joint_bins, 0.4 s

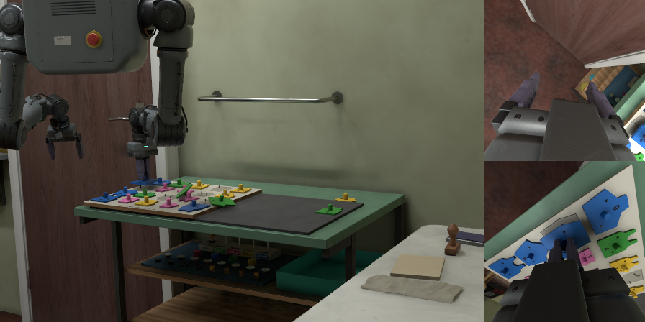R joints 2 -5 -29 92 -28 -98 6, 370 4 67, 0 0 -100, 77 -63 0, 12. L joints -10 7 15 114 -48 -77 49, 437 331 131, 42 9 -90, 20 -98 0, 94. Torso joints 536. Base. Camera -1921 -925 503, 96 24 -16, 24 -97 -3

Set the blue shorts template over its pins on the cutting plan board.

131 128 123 120 129 134 129 1 128 128 128 128 128 128 128 254 128 128 128 128
